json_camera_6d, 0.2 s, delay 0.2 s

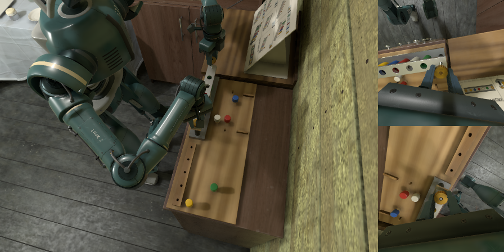R 28 -12 923, 7 49 87, -91 39 -14, 29. L 95 -273 1025, 7 48 87, 60 -72 35, 29. Base. Camera 917, -7 -49 -87
{"right": {"position": [0.028, -0.012, 0.923], "rotation": [0.414, 0.779, -0.471, -0.907, 0.395, -0.144], "gripper": 0.029}, "left": {"position": [0.095, -0.273, 1.025], "rotation": [-0.799, -0.495, 0.342, 0.597, -0.721, 0.351], "gripper": 0.029}, "base": [0.000, 0.000, 0.000]}

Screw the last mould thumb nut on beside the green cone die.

{"right": {"position": [0.028, -0.011, 0.923], "rotation": [-0.275, 0.848, -0.453, -0.959, -0.207, 0.195], "gripper": 0.044}, "left": {"position": [0.096, -0.269, 1.033], "rotation": [-0.800, -0.494, 0.341, 0.596, -0.722, 0.350], "gripper": 0.000}, "base": [0.000, 0.000, 0.000]}
